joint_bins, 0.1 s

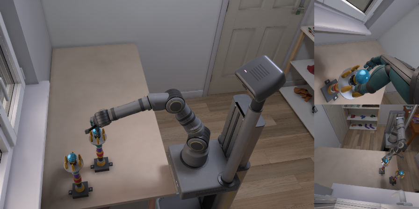R joints 27 26 27 83 -51 69 89, 542 -148 314, 0 0 -100, 27 -96 0, 50, tips 13 8 104, 20 71 105, 6 70 105. Torso joints 573. Base. Camera 498 840 1453, -18 -69 -70, -98 20 5

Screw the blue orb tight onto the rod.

153 123 143 137 148 102 75 159 128 128 128 128 128 128 128 128 128 128 128 128 128
